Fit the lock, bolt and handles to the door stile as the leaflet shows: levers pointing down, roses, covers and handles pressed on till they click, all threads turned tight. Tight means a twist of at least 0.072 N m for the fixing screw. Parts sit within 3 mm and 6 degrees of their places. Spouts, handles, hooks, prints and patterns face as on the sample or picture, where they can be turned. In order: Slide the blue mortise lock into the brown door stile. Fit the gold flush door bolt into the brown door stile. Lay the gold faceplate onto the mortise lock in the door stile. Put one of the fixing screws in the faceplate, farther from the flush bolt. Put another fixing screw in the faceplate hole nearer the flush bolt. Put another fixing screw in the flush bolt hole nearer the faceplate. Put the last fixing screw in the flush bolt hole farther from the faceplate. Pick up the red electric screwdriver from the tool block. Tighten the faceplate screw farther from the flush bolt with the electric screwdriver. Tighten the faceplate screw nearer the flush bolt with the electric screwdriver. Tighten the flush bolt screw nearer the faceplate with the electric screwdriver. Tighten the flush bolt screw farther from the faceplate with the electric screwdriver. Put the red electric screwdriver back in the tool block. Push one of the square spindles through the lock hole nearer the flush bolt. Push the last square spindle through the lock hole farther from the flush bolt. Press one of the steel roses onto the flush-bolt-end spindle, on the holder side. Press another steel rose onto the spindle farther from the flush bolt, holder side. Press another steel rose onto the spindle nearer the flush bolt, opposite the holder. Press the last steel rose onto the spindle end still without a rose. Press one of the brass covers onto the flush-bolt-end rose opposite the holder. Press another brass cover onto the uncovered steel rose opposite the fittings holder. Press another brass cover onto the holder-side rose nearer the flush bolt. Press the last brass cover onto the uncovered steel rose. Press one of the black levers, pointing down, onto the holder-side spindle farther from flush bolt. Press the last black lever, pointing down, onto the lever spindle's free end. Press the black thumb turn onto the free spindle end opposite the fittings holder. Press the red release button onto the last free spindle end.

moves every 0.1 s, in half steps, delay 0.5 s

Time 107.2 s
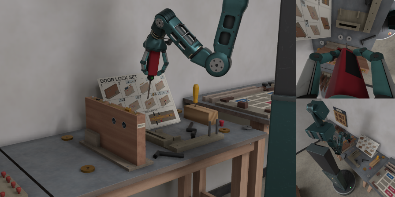C513 R501562634486598511532515406039t500476651i527516651m476514651e565549597

R469480400495462488500i449473453
R472484410495464488500i449473453m549471451
R479496433495470490500i449473453m549471451
R487506461496480494500i449473453m549471451
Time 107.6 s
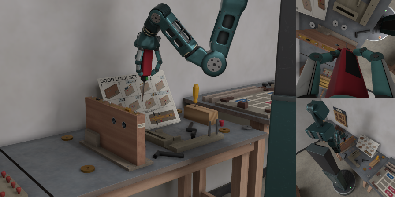C513 R494559613491599506556510418039t500476651i527516651m476514651e559548594

R495510484i449473454m549471451
R498506496i449473454m549471451
R500504500498500500500i449473454m549471451
Ri449473454m549471451
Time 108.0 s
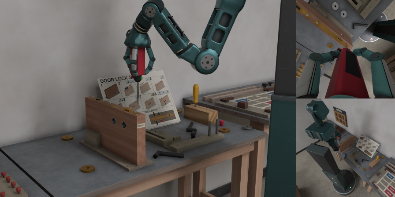C513 R488555593498600502576503435039t500476651i527516651m476514651e550545588

Rt499540472i449473454
Ri449473454
Ri449473454
Ri449473454
